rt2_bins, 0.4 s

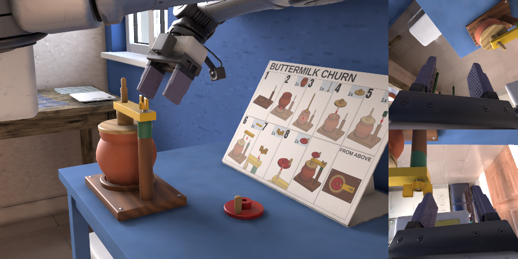R 311 -57 246, -55 -14 -82, 26 -97 0, 62. L 436 226 407, 0 0 -100, -71 -71 0, 56. Camera -7 -741 373, 48 84 -25, 87 -49 0

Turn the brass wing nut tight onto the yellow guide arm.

0 113 150 128 128 128 128 87 128 128 128 128 128 128 102
